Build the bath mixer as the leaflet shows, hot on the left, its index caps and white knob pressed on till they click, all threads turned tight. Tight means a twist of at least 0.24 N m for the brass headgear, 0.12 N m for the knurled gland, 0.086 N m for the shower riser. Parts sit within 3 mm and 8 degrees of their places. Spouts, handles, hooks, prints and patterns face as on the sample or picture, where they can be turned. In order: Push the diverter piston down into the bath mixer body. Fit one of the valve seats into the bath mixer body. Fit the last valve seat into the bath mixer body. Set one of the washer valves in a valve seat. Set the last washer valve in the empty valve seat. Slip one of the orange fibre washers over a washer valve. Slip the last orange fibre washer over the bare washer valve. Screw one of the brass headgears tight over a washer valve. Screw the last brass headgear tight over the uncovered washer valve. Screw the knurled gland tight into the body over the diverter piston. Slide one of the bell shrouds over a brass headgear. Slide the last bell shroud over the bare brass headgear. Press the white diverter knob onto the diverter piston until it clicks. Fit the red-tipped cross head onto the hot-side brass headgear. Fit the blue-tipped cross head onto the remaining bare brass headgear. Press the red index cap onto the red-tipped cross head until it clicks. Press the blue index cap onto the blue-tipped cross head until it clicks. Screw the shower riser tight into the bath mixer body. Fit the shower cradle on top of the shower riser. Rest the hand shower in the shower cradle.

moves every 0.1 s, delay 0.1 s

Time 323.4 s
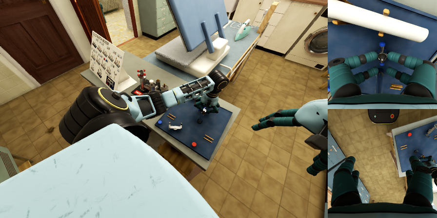C554 R575576278500600500441500580112t519434631i519566631m481566631r481434631e600531206 L558649355499600500593500463016t519516609i519484609m481484609r481516609e488600324 E554553

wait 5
L500500501
hold
hold
hold
hold
L499507499
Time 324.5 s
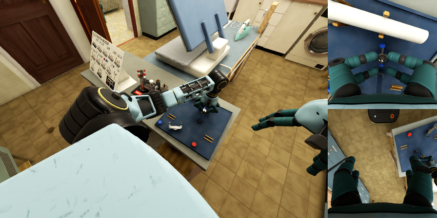C554 R575576278500600500441500580112t519434631i519566631m481566631r481434631e600531206 L558649355500600500593500463016t519516609i519484609m481484609r481516609e488600324 E554553

L499514499
L499517499
L499514499
L499509499
hold
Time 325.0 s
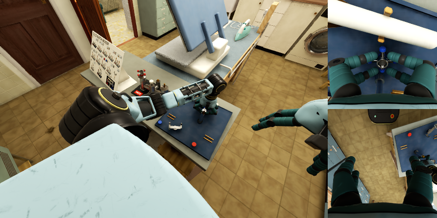C554 R575576278500600500441500580112t519434631i519566631m481566631r481434631e600531206 L558655356499600500593500463016t519516609i519484609m481484609r481516609e489601323 E554553

hold
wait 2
Lt500495500i500505500m500505500r500495500
hold
Li500505500m500505500r500495500
Lt500495500i500505500m500505500r500495500
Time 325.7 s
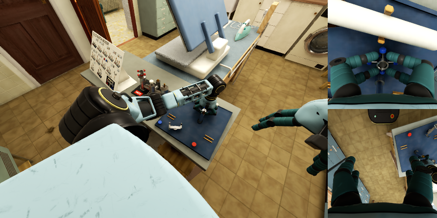C554 R575576278500600500441500580112t519434631i519566631m481566631r481434631e600531206 L558655356500600500593500463009t519512609i519488609m481488609r481512609e489601323 E554553

Lt500495500i500505500m500505500r500495500
Li500505500m500505500r500495500
Lt500495500i500505500m500505500r500495500
Lt500499499i500502498m500502498r500498498
Lt500496496i500506494m500506494r500494494
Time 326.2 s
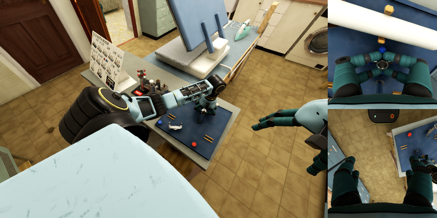C554 R575576278500600500441500580112t519434631i519566631m481566631r481434631e600531206 L558655356500600500593500463000t519508610i519492610m481492610r481508610e489601323 E554553

Lt500494493i500511490m500510490r500490490
Lt500496496i500508494m500507494r500493494
hold
hold
L498492499
L496485501500501499500
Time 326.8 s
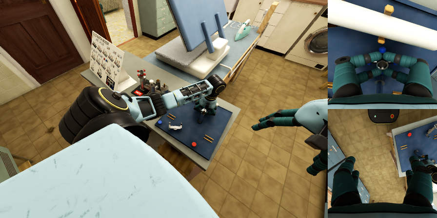C554 R575576278500600500441500580112t519434631i519566631m481566631r481434631e600531206 L558655355500600500593500463000t519508609i519492609m481492609r481508609e489601323 E554553

L489478504500502499500e490495509
L480474508500503500500
L469470513500503500500t500495496i500508493m500508493r500492493
L461466517500504500500t500494495i500509492m500509492r500491492
L454463520500505500500i500510492m500510492r500490492
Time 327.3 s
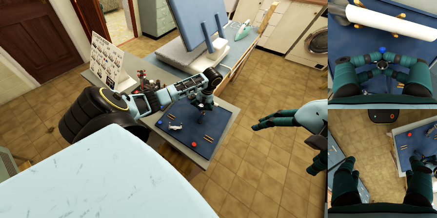C554 R575576278500600500441500580112t519434631i519566631m481566631r481434631e600531206 L551646359501600500592500460000t519508609i519492609m481492609r481508609e482600326 E554553

L449462522500506501500
L446461523500507501500e458481519
L445461523499507501500e452469523
L445462524499507501500e448457525
L445463524499507501500e449453520
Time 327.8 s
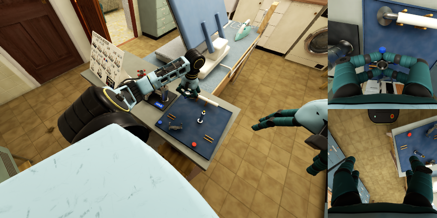C554 R575576278500600500441500580112t519434631i519566631m481566631r481434631e600531206 L527629369501600500587500451000t519508609i519492609m481492609r481508609e460590335 E554553

L445464523500506501500e453456513
L447466522500506500500e459462506
L452470520500505500500
L459476517500505500500
L468483513500504501500
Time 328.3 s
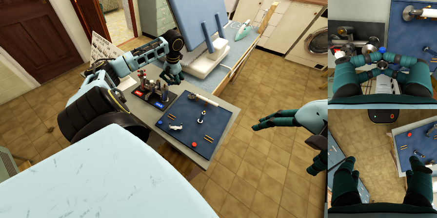C554 R575576278500600500441500580112t519434631i519566631m481566631r481434631e601532206 L507616379501600500583499444000t519508609i519492609m481492609r481508609e443574338 E554553

L477490509
L487495504
hold
L497498499
hold
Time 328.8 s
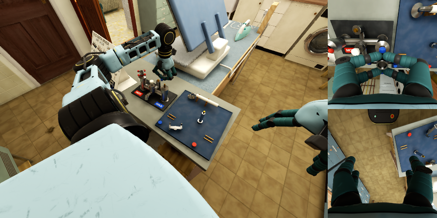C554 R576576278500600500441500580112t519434631i519566631m481566631r481434631e601532206 L501614382500600500581500442000t519508609i519492609m481492609r481508609e439570337 E554553

hold
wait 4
L500499497
hold
hold
hold
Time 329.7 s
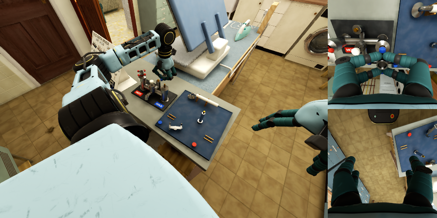C554 R576576278500600500441500580112t519434631i519566631m481566631r481434631e601532206 L501614381500600500582500442000t519508609i519492609m481492609r481508609e439570337 E554553

L499506497500501500500t500492494i500513489m500512490r500487490
L499513496t500488489i500519481m500518482r500482482
L499519496t500486487i500521478m500521478r500479478
L499520497i500521477
L500517498500500500500m500521477
L499513498
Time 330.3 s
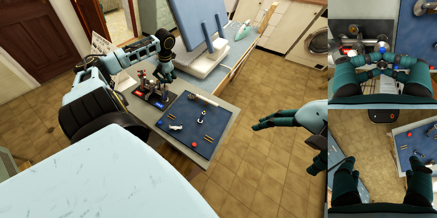C554 R576576278500600500441500580112t519434631i519566631m481566631r481434631e601532206 L501620381500600500581500441000t519508609i519492609m481492609r481508609e439573336 E554553

L500507498
hold
hold
hold
L499504498
L499508498
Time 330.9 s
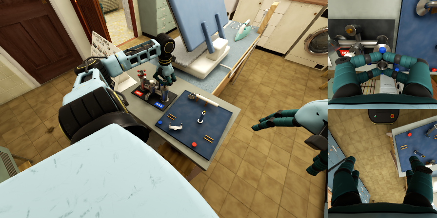C554 R576576278500600500441500580112t519434631i519566631m481566631r481434631e601532206 L501623381500600500581500441000t519508609i519492609m481492609r481508609e439573336 E554553

L498511497
L498514497
L499514497
L499512497
L499509497
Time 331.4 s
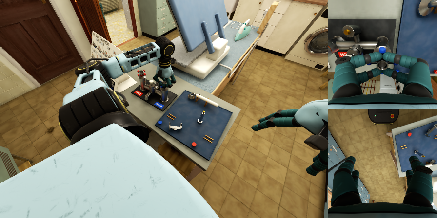C554 R575576278500600500441500580112t519434631i519566631m481566631r481434631e601532206 L501627381500600500581500441000t519508608i519492609m481493609r481508609e439575336 E554553

hold
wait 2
L498503497t500492494i500512490m500512490r500488490
L498500497499500501500t500500501i500500501m500500501r500500501
Lt500502500i500498500m500498500r500502500
Lt500505500i500495500m500495500r500505500
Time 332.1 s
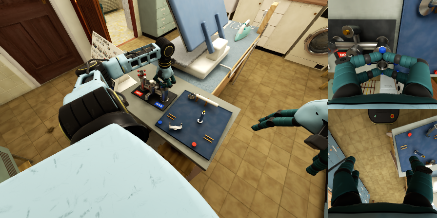C554 R575576278500600500441500580112t519434631i519566631m481566631r481434631e600532206 L501627381500600500581500441000t519508609i519492609m481492609r481508609e439575336 E554553

L499500497t500508500i500492500m500491500r500508500
L499499497t500508500i500492500m500491500r500509500
Lt500504500i500495500m500494500
Li500498500m500498500r500502500
L500495498t500503500i500497500m500497500r500503500
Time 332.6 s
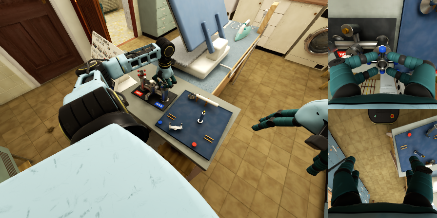C554 R576576278500600500441500580112t519434631i519566631m481566631r481434631e601531206 L501627381499600499581500441017t519517609i519484609m481483609r481517609e439575336 E554553

L500488498
L502483492
L507483481500501500500
L512489467500502500500i500499500
L518497455500503500500
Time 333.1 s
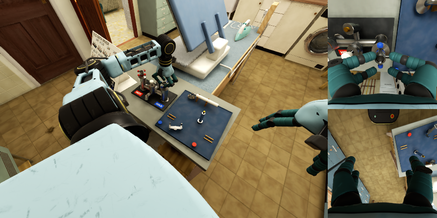C554 R576576278500600500441500580112t519434631i519566631m481566631r481434631e601531206 L501623379499600499581500441022t519519609i519481609m481481609r481519609e438574336 E554553

L521505447500503500500
L523511443499504499500
L523516441499504499500
L523519440
L524520441500503500500
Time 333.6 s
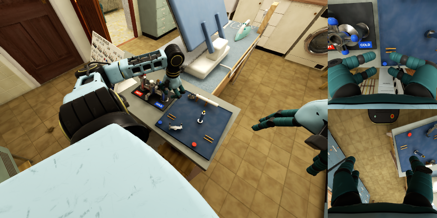C554 R576576278500600500441500580112t519434631i519566631m481566631r481434631e601531206 L510625358499600500578500437023t519519609i519481609m481481609r481519609e438577334 E554553

L524521441500503500500
L524522442499504499500
L524523442499504499500
L524524442
L524524443500503499500
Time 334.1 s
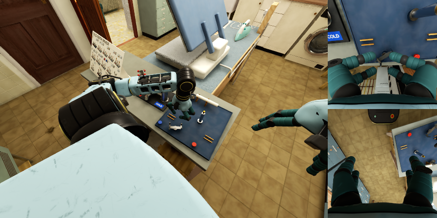C554 R575576278500600500441500580112t519434631i519566631m481566631r481434631e601531206 L520634334499600500575501434023t519519609i519481609m481481609r481519609e445589331 E554553

L523525444500503499500
L522524447500503499500
L519523452500503499500
L517520459499503499500e521518486
L512518467
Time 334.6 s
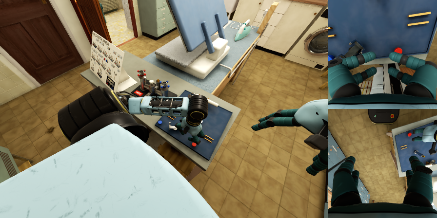C554 R575576278500600500441500580112t519434631i519566631m481566631r481434631e600531206 L531646310500600500572500430023t519519609i519481609m481481609r481519609e457603323 E554553

L509514477
L505510485500501500500
hold
hold
hold
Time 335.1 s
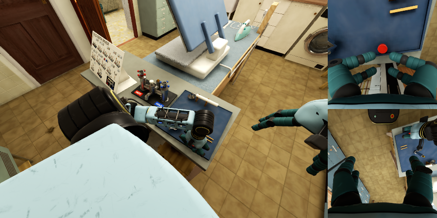C554 R575576278500600500441500580112t519434631i519566631m481566631r481434631e600531206 L534651303499600500570500429023t519519609i519481609m481481609r481519609e460606320 E554553

L500500499
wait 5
L499500500
hold
hold
hold
L499506500
L499511500
L499514500
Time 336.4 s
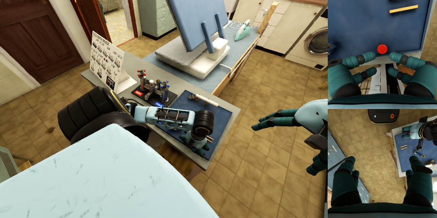C554 R575576278500600500441500580112t519434631i519566631m481566631r481434631e600531206 L534652303500600500570500429023t519519609i519481609m481481609r481519609e460606320 E554553

L499512499
L499508499
hold
hold
hold
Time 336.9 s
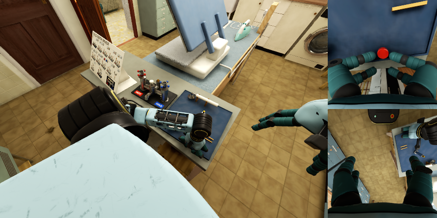C554 R575576278500600500441500580112t519434631i519566631m481566631r481434631e600531206 L534656303500600500570500429023t519519609i519481609m481481609r481519609e459606320 E554553

hold
Lt500496500i500505500m500505500r500495500
hold
Lt500496500i500505500m500505500r500495500
Lt500496500i500505500m500505500r500495500
Lt500496500i500505500m500505500r500495500
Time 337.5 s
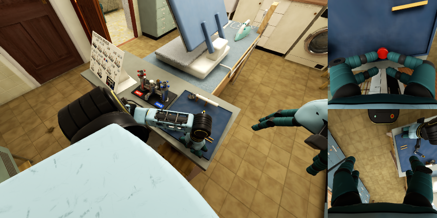C554 R575576278500600500441500580112t519434631i519566631m481566631r481434631e600531206 L534656303500600500570500429013t519515609i519486609m481486609r481514609e459606320 E554553

Lt500499500i500501500m500505500r500495500
Lt500501500i500499500m500505500r500495500
Lm500505500r500495500
Lm500505500r500495500
Li500501499m500500499r500500499
